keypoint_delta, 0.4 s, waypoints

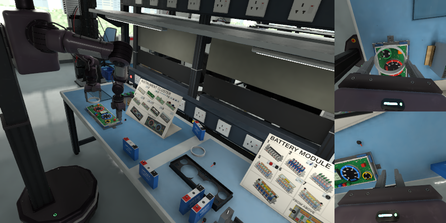R -255 656 1064, -1 100 0, 56 0 -83, 23. L -509 673 1333, 0 100 0, 86 0 52, 88. Base. Camera 764, 4 48 88, 100 -9 0

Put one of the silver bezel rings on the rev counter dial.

R500500499498500504503500497 L545519457493500496509501506 B500500500
